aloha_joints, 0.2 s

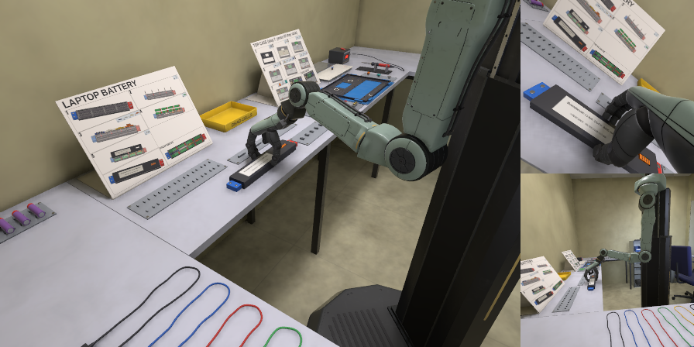R joints 61 -3 106 10 -67 -17, 352 -388 791, 0 0 -100, 70 -71 0, 52, tips 20 20 149, 31 90 150, 8 91 150, -13 52 67. Torso joints 673. Base. Camera 509 555 1334, -13 -84 -54, -99 16 -2
[1.071, -0.053, 1.853, 0.183, -1.176, -0.292, 0.45, 0.020, 0.020, 0.149, 0.031, 0.090, 0.150, 0.008, 0.091, 0.150, -0.013, 0.052, 0.067, 0.673, 0.000, 0.000, 0.000]

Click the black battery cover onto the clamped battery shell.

[1.071, -0.053, 1.852, 0.184, -1.173, -0.293, 0.46, 0.020, 0.018, 0.149, 0.031, 0.091, 0.150, 0.008, 0.092, 0.150, -0.013, 0.052, 0.067, 0.673, 0.000, 0.000, 0.000]
